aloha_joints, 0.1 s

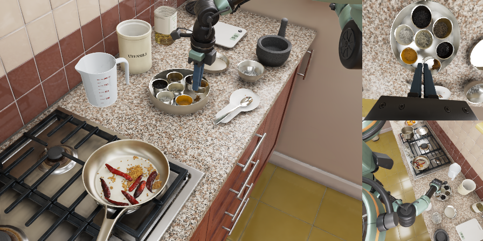R joints 52 103 -118 103 -84 57 39, 481 -47 67, 5 1 -100, 14 -99 0, 4. Torso joints 621. Camera -25 714 772, 43 -59 -68, -79 -61 3
[0.906, 1.802, -2.064, 1.798, -1.466, 1.002, 0.676, 0.05, 0.621]

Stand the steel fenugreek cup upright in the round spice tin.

[0.858, 1.827, -2.102, 1.851, -1.562, 1.013, 0.546, 0.05, 0.621]
